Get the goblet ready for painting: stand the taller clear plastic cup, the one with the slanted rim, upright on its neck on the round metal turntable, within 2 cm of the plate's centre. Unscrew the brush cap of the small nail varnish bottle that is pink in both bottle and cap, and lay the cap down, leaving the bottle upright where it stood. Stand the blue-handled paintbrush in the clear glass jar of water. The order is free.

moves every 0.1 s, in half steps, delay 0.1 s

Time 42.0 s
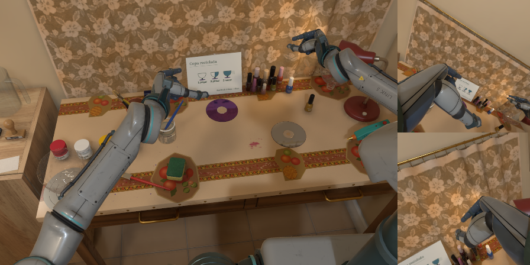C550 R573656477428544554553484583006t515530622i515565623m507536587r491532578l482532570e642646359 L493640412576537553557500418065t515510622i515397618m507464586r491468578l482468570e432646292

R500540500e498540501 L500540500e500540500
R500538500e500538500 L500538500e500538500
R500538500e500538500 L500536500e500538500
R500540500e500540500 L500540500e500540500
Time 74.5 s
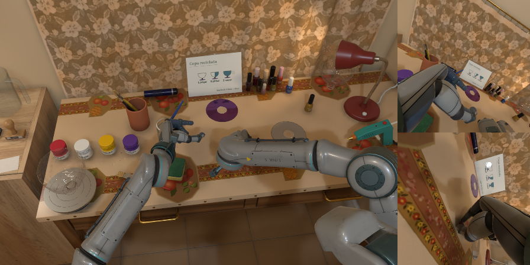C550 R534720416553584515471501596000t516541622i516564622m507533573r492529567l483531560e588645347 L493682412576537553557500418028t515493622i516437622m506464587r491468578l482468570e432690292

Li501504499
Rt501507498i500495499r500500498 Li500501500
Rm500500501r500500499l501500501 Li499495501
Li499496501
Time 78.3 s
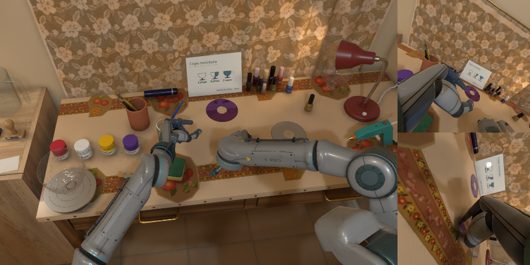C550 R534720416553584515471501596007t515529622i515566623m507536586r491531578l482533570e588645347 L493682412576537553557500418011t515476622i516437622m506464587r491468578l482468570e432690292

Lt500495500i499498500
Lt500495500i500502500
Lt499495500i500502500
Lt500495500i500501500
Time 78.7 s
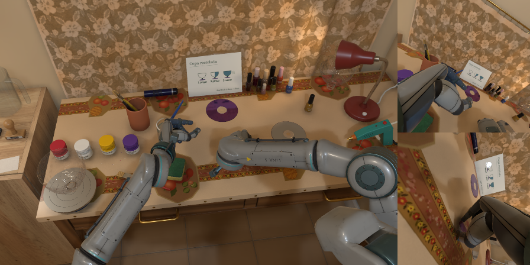C550 R534720416553584515471501596007t515529622i515566623m507536586r491531578l482532570e588645347 L493682412576537553557500418005t515471622i516436622m506464587r491468578l482468570e432690292

Lt500495500i501503500
Lt500495500i501504499
Lt500496500i501505499
Lt501492497i501508498m500500499r500501498l501500500
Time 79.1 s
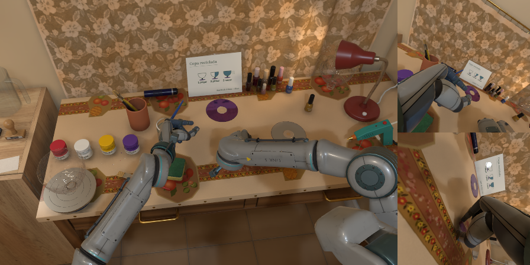C550 R534720416553584515471501596007t515529622i515566623m507536586r491531578l482532570e588645347 L493682412576537553557500418000t515465622i516440622m506464587r491468578l482468570e432690292

Lt500499500i499493501m501500500r500500499l500500501
Li500499500
Lt501487495i502512496m500501498r500500498l501500499
Lt504472485i506531487m500502496r500501496l502500497
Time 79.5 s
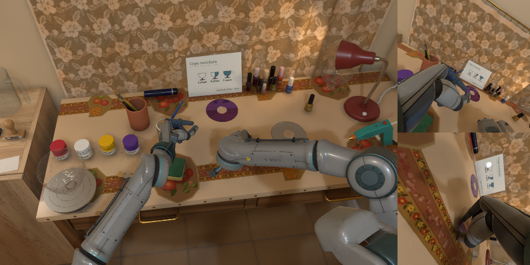C550 R534720416553584515471501596007t515529622i515566623m507536586r491531578l482532570e588645347 L493682412576537553557500418000t516462622i516439622m507464587r491469578l481468570e432690292

Lt505465477i507535480m500502496r500501496l502501496
Lt499504502i499494502m500500501r500500501l500499502
Lt499506502i499492502l500499502
hold
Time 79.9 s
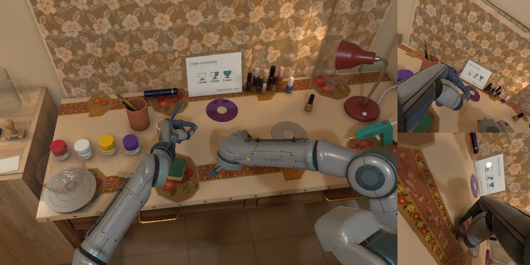C550 R534720416553584515471501596007t515529622i515566623m507536586r491531578l482532570e588645347 L493682412576537553557500418000t516458621i517448620m506464585r492469575l482469567e432690292

R500498500 Lt499503500r500500501l500499502
Li500499500
R500494500 Ll500500501
R500486500 Lt500499500
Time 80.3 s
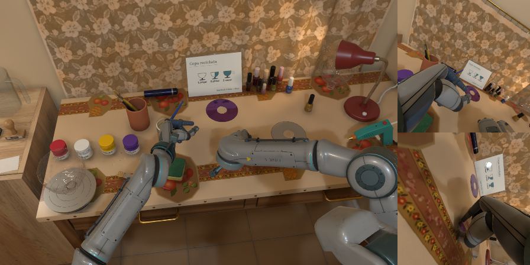C550 R534720416553584515471501596007t515529622i515566623m507536586r491531578l482532570e588645347 L493682412576537553557500418000t515463622i517441622m506464587r492469578l482468570e432690292

R503478501499500504500
R507474502498500513500 Li500501500
R513476502497500522500
R515478501496500527500
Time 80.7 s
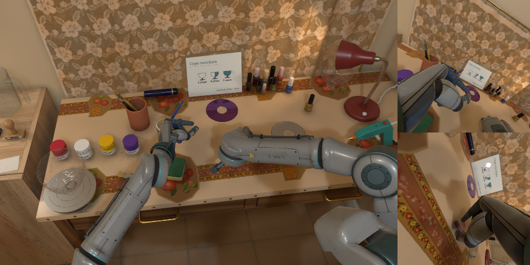C550 R534716416549586514471501596007t515529622i515566623m507536586r491531578l482532570e591643347 L493682412577537553557500418000t515463622i517442621m506464587r492469578l482468570e432690292

R513480502496500525500
R509484501496500518500
R507492502496500512500
hold
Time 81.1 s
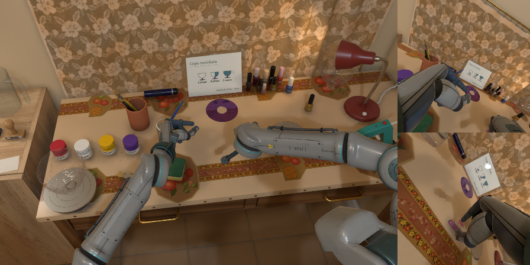C550 R537711416533594512471498596007t515529622i515566623m507536586r491531578l482532570e603641348 L493682412577537553557500418000t515463622i517442621m506464587r492469578l482468570e432690292

hold
hold
R503498503496502506500t500503500i501496499 Lt500497500i500503499
R509498507489504512500t500505500i501495499 Lt500495500i500504499
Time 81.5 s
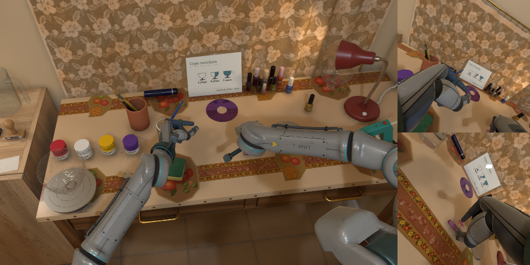C550 R537711416531594511471498596007t515529622i515566623m507536586r491531578l482532570e605641348 L493682412576537553557500418000t515463622i517442621m506464587r492469578l482468570e432690292

R515500512484508520500t500505500i500498500
R517500513479510524500t500505500i499502501 L503502501t500495500
R518500515477510525500t500504500 L515508501501502508500t500497499i500501500r500500499
R518498515478508527500t500504500i501498500 L530516500501504516500t500493498i500504499m500502497r500501497l501500498
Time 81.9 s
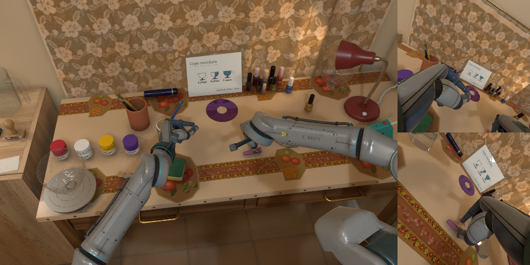C550 R539711418518598499476506597000t515534622i516563622m507536586r491531578l482532570e611645351 L493682412576537553557500418000t515460623i517446621m506463587r492469578l482468570e432690292

R518500515478508527500t500503500i501496499 L545526501504508524500i501504499m500502496r500501496l501501496
R518500515477510525500i501495499 L556532502503510528500t500493498i501504499m500502496r500501496
R518500515477510525500 L560536503503508533500m500502496r500501496l501500497
R517502513479510526500i499504501 L563536504503508533500i500504499m501502496r500501496l501500498
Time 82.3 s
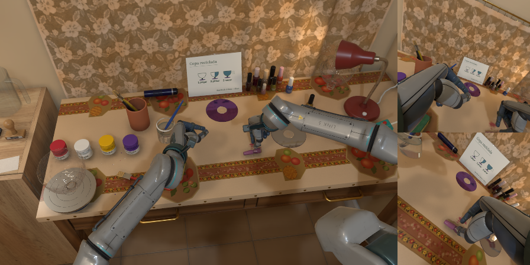C550 R542711420498598481480518596000t515538622i516560622m507536587r491531578l482532570e620651355 L502688412572549550551511415000t515459623i518448620m506463586r492470575l482469567e432685297

R517502513479510526500 L563536504505510532500t500493498m501502496l501500498
R517504511478510527500i499503501 L562536502505510532500m500502496r500500497
R511510509477508525500i500496500 L562538502503510533500m500502496
R508516506479508524500 L565538503503510533500i501503499r500500499l501500501
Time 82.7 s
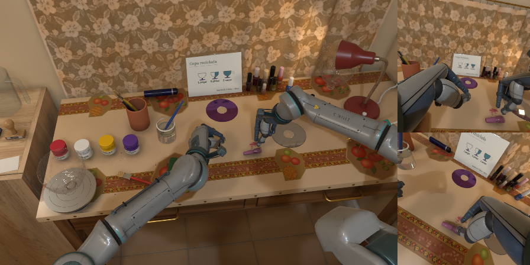C550 R545711422477591466482531594000t515538622i516564622m507536587r491531578l482532570e626658357 L516696412561564547541525412000t516459623i517448620m506464584r492470572l483469564e435677307

R506514504484508520500i501495499 L559538505503508528500
R503512501488506515500t500504499 L551536506503506522500r500500501l500500502
Rt501512495i502490497m500499498r500499497l501500498 L542534505502506518500
R500502500t500504498i500498499m499500500r500500499l501500500 L540534505501506516500r499500500
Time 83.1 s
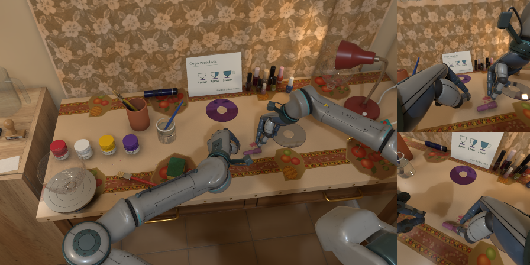C550 R546714423462581456482540590000t515538622i517558621m507536587r491531578l482532570e630665359 L528705413549575545528535411000t516459623i518448620m506464583r492470572l483469564e441668319

R500500500498500501500m500499497r500499497l501499498 L538534506503504514500r500500499
Rm500498496r500499496l501499497 L536534507503504514500l501500500e530494543
R500500500500500500500m500498496 L532530506502504512500
Rt500502500m500498496r500499496l501500497 L523524505501502508500
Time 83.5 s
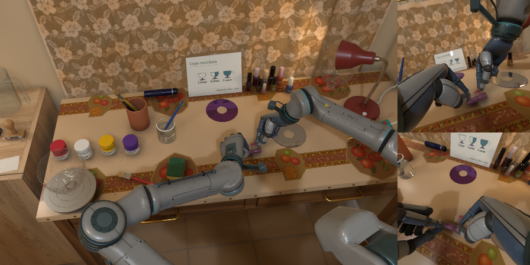C550 R546714423461580455482541589000t516541621i517556620m506536585r491530576l482531567e630665359 L536713415542579545521539410000t516459623i518448620m506464583r492470573l482469565e448665328

Rm500498496r500500497 L513512502i500503499
Rm501499496r500500497 Lm500502497
Rr500500497 L500500500500500500500
Rm500499497 Lr499500498l501500500
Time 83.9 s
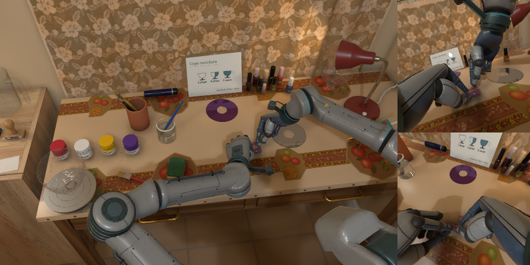C550 R546714423461581455482541590000t516542621i517556620m507535581r492530572l483531564e630665359 L539716415539581544518541410000t516459623i517447620m506464582r492470572l483469565e451664332

Rl501500500 Lm501502497
Rm500499498 Lr500500498l501500499
Lm500502497r500500498
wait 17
Lt500494497
hold
hold
Lm501501498
hold
hold
hold
Li501503499
hold
Lt499495498
hold
hold
Li500502499
hold
hold
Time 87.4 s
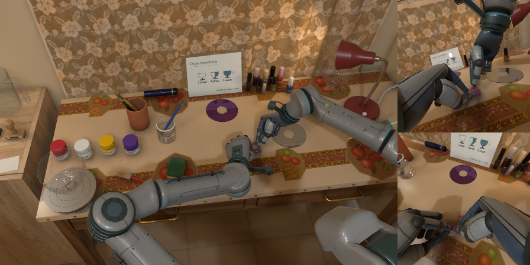C550 R546714423461581455482541590000t516542621i517556620m506534580r492530571l483531563e630665359 L539716415539581544518541410000t516459622i518447620m507466580r492470571l483469563e451664332

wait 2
Lt499499500i499496501m500498507r499498507l499498507
hold
Li498488502
hold
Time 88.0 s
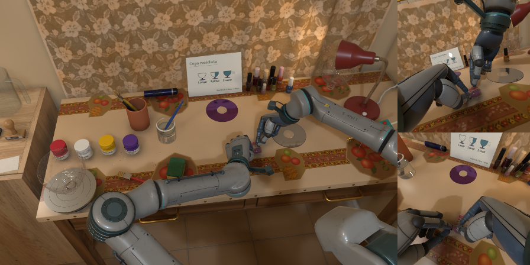C550 R546714423461581455482541590000t516542621i517556620m506534580r492530571l483531563e630665359 L539716415539581544518541410000t516459622i517444621m507465583r491469577l482468568e451664332

Ll501500501
Lt498500499i499494501
Lt499496498i500498501m500500501r500501498l501500499
Lm500501498r500501496l501501497
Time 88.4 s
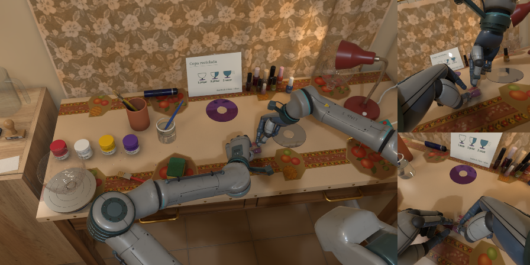C550 R546714423461581455482541590000t516542621i517556620m506534580r492530571l483531563e630665359 L539716415539581544518541410000t516459622i515433622m507464584r491468578l482468570e451664332

Li500502499m500502496l501501496
Lt498496499i500502500m500502496r500501496l501501496
Lt498496499m500502496r500501496
Li500501500r500501496
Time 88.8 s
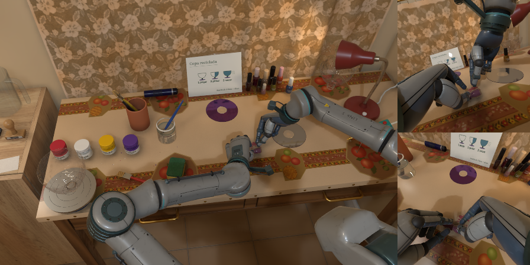C550 R546714423461581455482541590000t516542621i517556620m506534580r492530571l483531563e630665359 L539716415539581544518541410000t516457621i515434623m506465582r491469575l482469566e451664332

Lr500501496l501500499
R500502500503500501500 L500500500497500499500
R501504497506502506500 L499502503494502496500
R504506494510504509500 L498502505492504490500r500500498
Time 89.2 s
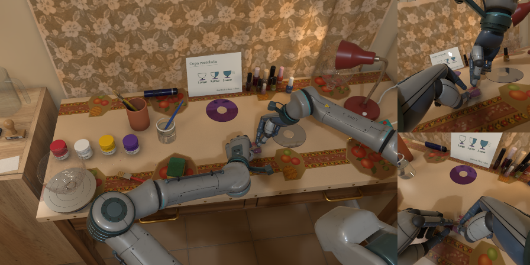C550 R546714423460581457481539590000t516542621i517556620m506534580r492530571l483531563e631665359 L539716415540581543518539410000t516457621i516435623m506465582r491470571l483469563e451664332

R506506492511504513500 L496504506489504487500m501502497
R504506492511502513500 L496506506487502487500
R502508495510502509500 L498506505491502493500
R501508496506502504500 L499508504494502496500
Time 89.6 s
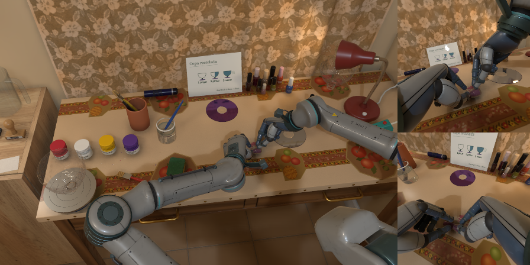C550 R546715422452580464481530593000t516542621i517556620m506534580r492530571l483531563e638667356 L539717416548580536519530407000t516457621i516435623m506465582r492470571l483469563e449666331

R501510497503500501500 L499510504
R502508499 L499510504497500499500
hold
Rt499504498i500496499m500499500r500500499l500500501
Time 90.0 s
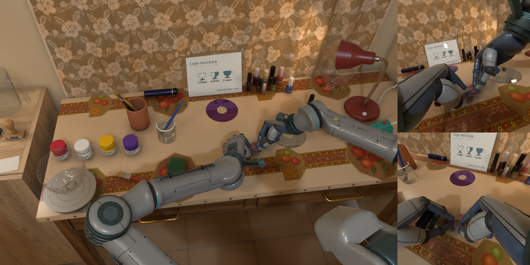C550 R547717421451580466481528594000t517542621i517556620m507534580r492530571l483531563e640668356 L539718417549580534519528406000t516457621i516435623m507465582r492470571l483469563e449666331

Rm500500501r500500501l500500502
Rm500500502l500500503
hold
Rr500501501
hold
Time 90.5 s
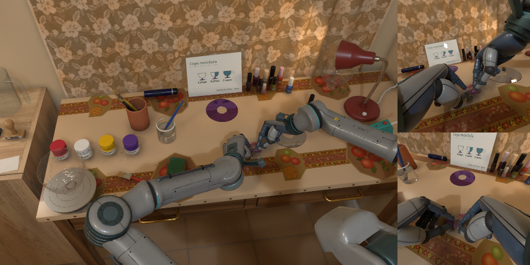C550 R547717421451580466481528594000t517542620i517555620m506534581r492530574l482531566e640668356 L539718417549580534519528406000t516457621i516435623m507465582r492470571l483469563e449666331

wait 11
Lt498501500i501500500
Lt497509502i505508499
Lt496514503
Lt496515503m500501497
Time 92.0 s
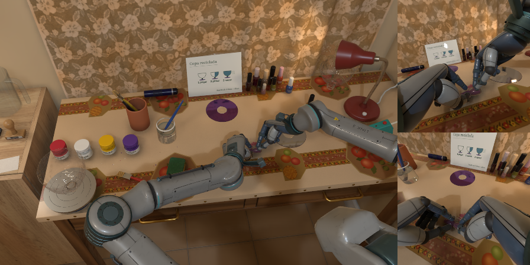C550 R547717421451580466481528594000t517542620i517555620m506534581r492530574l482531566e640668356 L539718417549580534519528406000t515462622i519439622m507466580r492470571l483469563e449666331

Lt499502501i501502500
Ri500498500 Lt501493499
Lt503486497
Lt502491497
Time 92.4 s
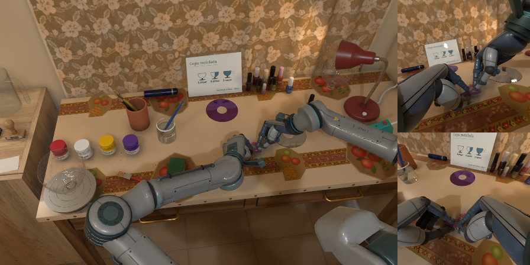C550 R547717421451580466481528594000t517542620i517555621m506534581r492530574l482531566e640668356 L539718417549580534519528406000t514465624i521443622m507466578r492470571l483469563e449666331

Ri501496499m500502505r499501503l500501504 Lt500497499
Rt499506498i501493498m500501503r499500501l500501502 Lt499500499i500501500
Rt499507498i501492498m500499500r500499498l501500499 Lt499501500i500502500
Ri500495498m500499497r500499496l501500497 Lt499501500i500501500
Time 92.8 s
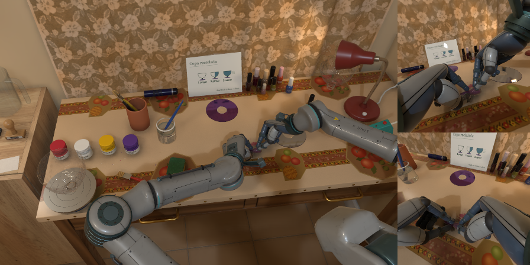C550 R547717421451580466481528594000t517541621i517553620m506535583r491531576l482532568e640668356 L539718417549580534519528406000t515461622i521443622m507466578r492470571l483469563e449666331

Rt499506498m500499496r500499496l501500497 Lt500501500
Rt498498501i502503501m500499496r500499496l501500497
Ri503504502 Lt500499500
hold
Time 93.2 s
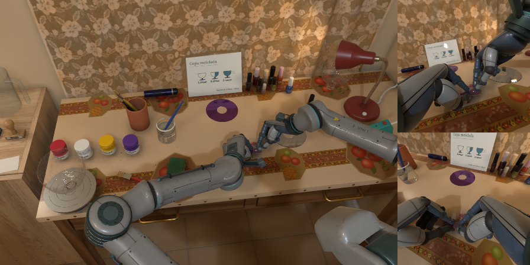C550 R547717421451580466481528594000t516540622i518554621m506534579r492530572l483531564e640668356 L539718417549580534519528406000t515463622i521444621m507466578r492470571l483469563e449666331

Rt497498501i502502501r500500499
Rt497498500
Rl501500501
R500502500
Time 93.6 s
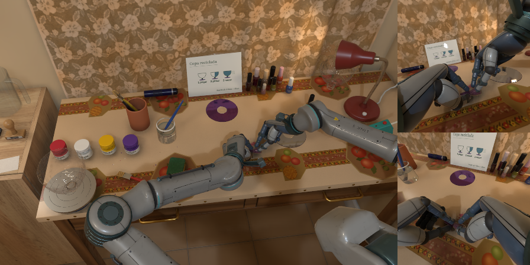C550 R547717421451580466481528594000t515538622i521557622m506534578r492529571l483531563e640668356 L539718417549580534519528406000t515462622i521444621m507466578r492470571l483469563e449666331

Rt498501499
Rt498502499
Rt498503499
Rt498503499
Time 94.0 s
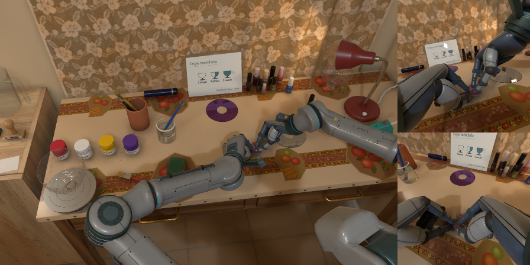C550 R547717421451580466481528594000t515538622i521557622m506533578r492529571l483531563e640668356 L539718417549580534519528406000t515462622i521444621m507466578r492470571l483469563e449666331

Rt498503500
hold
Rt497502501 L500502500498500501500
R499502503496500499500t497501500 L499502503491500499500
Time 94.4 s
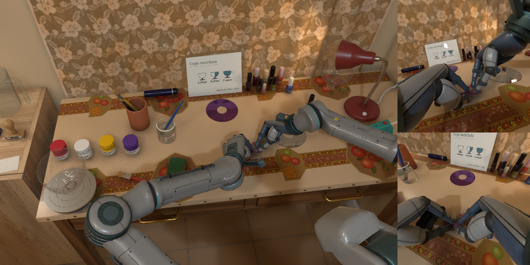C550 R547717421451580466481528594000t515539622i521557622m506534578r492529571l483531563e640668356 L539718417549580534519528406000t515462622i521444621m507466578r492470571l483469563e449666331

R499502504490500497500 L498500505484500497500
R499502504484500497500t497501499 L496498506477500495500
R500502506480500496500t497501498 L494498506473500495500i501499500
R499502504482500496500 L496498506475500496500
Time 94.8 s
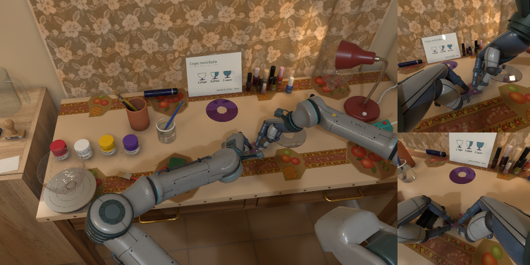C550 R547717422452578459481537591000t514539622i521557622m506534578r492529571l483531563e638668357 L538718417551583523520514403000t515462622i521444621m507466578r492470571l483469563e450664331

R499500503489500498500t498501497 L498500505484500497500i500499500
Rt499501498 L499498503491500499500
Rt500501500
Rt501500502 Li500501500
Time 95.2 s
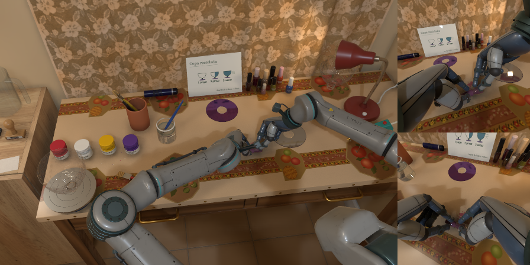C550 R547717422454575453482544588000t513540620i521557622m506533577r492529571l483531563e634669359 L538718418553584513520503402000t515462622i521443622m507466578r492470571l483469563e452661332

hold
Rt501500501
Rt501500500
hold
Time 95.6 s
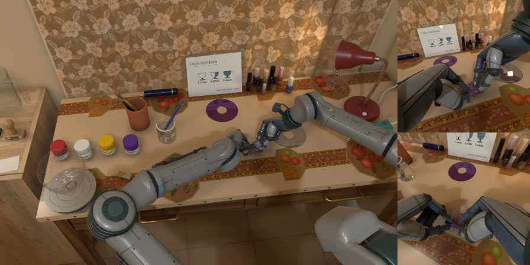C550 R546717422454575453482543588000t514539622i521557622m506534578r492529571l483531563e634669359 L538718418553584513520503402000t515462622i521444622m507466578r492470571l483469563e452661332

R502502499 L500502500
R502504499 L500504500
R500504500 L501506502
R500504500
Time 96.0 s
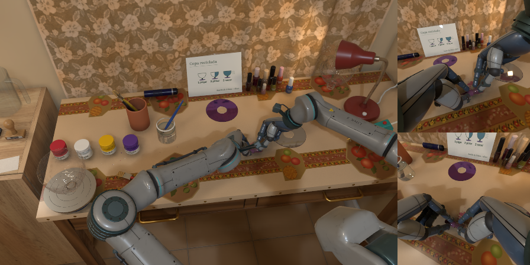C550 R547717422454575453482543588000t514538622i521557622m506534578r492529571l483531563e634669359 L538719418553584513520503402000t515462622i521444621m507466578r492470571l483469563e452661332

R500506500 L499504503t500498499
Rt500501500 L499506503i499499500
R500504500t500502500 Lt500497498
Lt500496498
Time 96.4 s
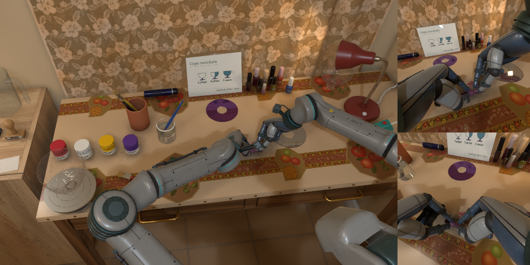C550 R547717422454575453482543588000t515538622i521557622m506534578r492529571l483531563e634669359 L538719418553584514520503402000t515462622i521443622m507466578r492470571l483469563e452662332

hold
Lt500496499
hold
R498500501t499501500 L500500500
R499496503 L502496499
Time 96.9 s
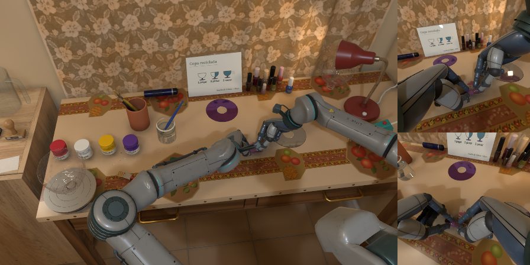C550 R547717422454575453482543588000t515539622i521557622m506534578r492529571l483531563e634669359 L538719418553584514520503402000t515461622i520443622m507466578r492470571l483469563e452662332

R505496502 L507496502
R510498503t499500500 L511498502t499501501i501502500
R507500502 L509500501t499503501i502503499
R503504501 L503502501t499502501
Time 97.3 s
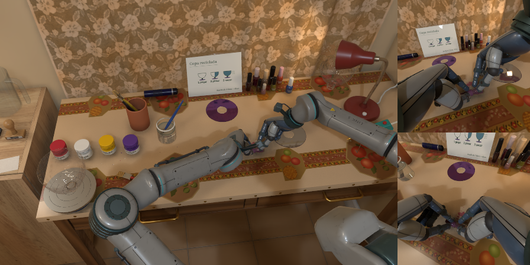C550 R548717422454575453482543588000t515539622i521557622m506534578r492529571l483531563e635669358 L539718418553584513520503402000t515461622i521443622m507466578r492470571l483469563e453661332

R500504500 L499504503i500499500
Rt500501499 Lt500499500
R502502499 Lt500498499i499499500
L500502500t500497499
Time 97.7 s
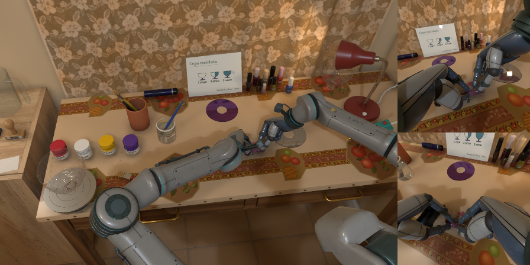C550 R548717422454575453482543588000t515539622i521557622m506534578r492529571l483531563e635669358 L539719418553584513520503402000t515462622i522444621m507466578r492470571l483469563e453661333

R500502500t500501499 Li499503500
R500500500 Li499508498
Rt499500500
Rt499500501 Li500511496
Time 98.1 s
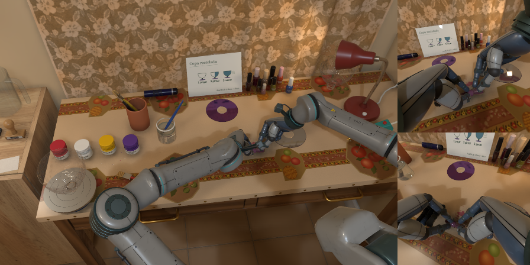C550 R548717422454575453482543588000t515539621i521557622m506534578r492529571l483531563e635669358 L539719418553584514520503402000t515461622i521446621m507466578r492470571l483469563e453661333

R500498500 L501504502i500506498
R501496502t499501501 Li500499500
L501506502t500495498i500493502
R504498501t500501500
